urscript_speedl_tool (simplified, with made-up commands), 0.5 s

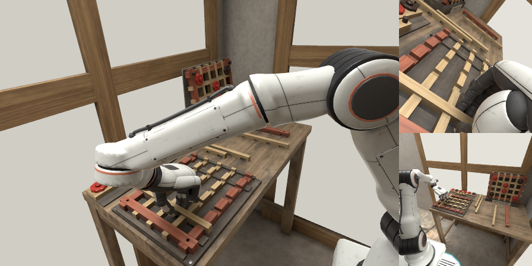R -92 481 501, 3 100 6, 61 -7 79, 14, tips 21 49 176, 33 84 178, 9 84 178, -15 61 79, -31 60 72. Base. Camera 524, -2 44 90, 100 6 0

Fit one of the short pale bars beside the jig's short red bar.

speedl(in_tool([0.000, 0.000, 0.000, 0.00, 0.00, 0.00]), a=5)
rq_move(211)
set_thumb([0.000, -0.010, 0.001])
set_index([0.000, 0.009, 0.001])
set_middle([-0.002, 0.010, 0.000])
set_ring([0.000, 0.000, 0.000])
set_little([0.000, 0.000, 0.000])
set_base([0.000, 0.000, 0.000])
